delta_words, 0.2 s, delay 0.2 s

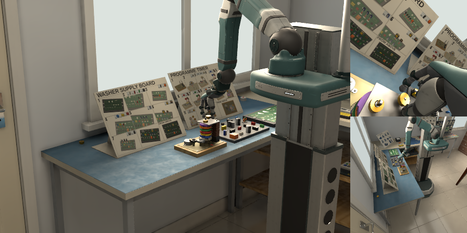R 145 709 2228, 0 100 0, -50 0 87, 9, tips 3 29 125, 28 62 125, 6 44 69. Base. Camera 1625, 0 31 95, 100 1 0

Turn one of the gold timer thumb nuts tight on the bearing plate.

R right 0 close 9t512517498i493482495m500500499 B500500500
